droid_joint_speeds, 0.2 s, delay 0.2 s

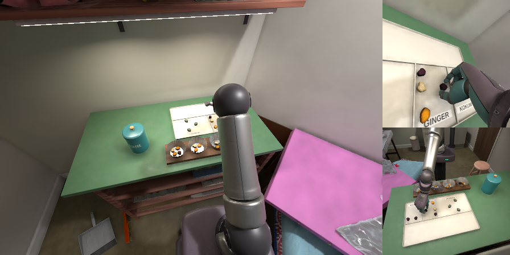R joints -6 49 -18 83 2 14 19, 696 -82 21, 0 0 -100, 92 -39 0, 12, tips 15 28 124, 15 66 126, 6 44 74, -10 40 66, -21 39 60. Torso joints 647. Base. Camera 22 150 691, 67 -3 -74, -5 -100 0

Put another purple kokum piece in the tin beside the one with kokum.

[0.00, 0.00, 0.00, 0.00, 0.00, 0.00, 0.00, 1.00, 0.000, 0.006, 0.000, 0.000, -0.009, 0.000, 0.000, 0.000, 0.000, 0.000, 0.000, 0.000, 0.000, 0.000, 0.000, 0.000, 0.000, 0.000, 0.00]
